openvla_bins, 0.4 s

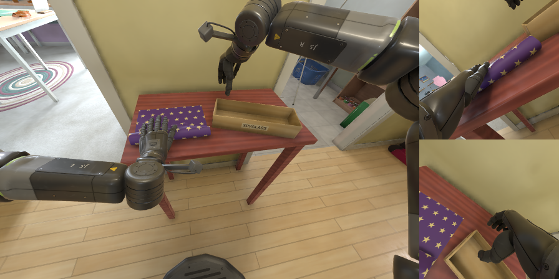R 53 -189 491, -5 66 75, -18 -74 64, 65, tips 15 7 124, 21 87 125, 4 87 125, -13 87 122, -27 89 109. L -151 28 482, -14 23 96, 15 97 -21, 29, tips 56 -104 74, 26 -143 97, 5 -153 102, -17 -145 97, -40 -123 85. Base. Head -10 32. Camera 368, 5 -66 -75

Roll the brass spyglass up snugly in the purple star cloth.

128 128 128 128 128 128 174 128 128 128 128 128 128 128 128 128 128 128 128 128 128 128 117 88 162 128 128 128 81 127 128 128 128 128 128 128 128 128 128 128 128 128 128 128 128 128 128 128 128
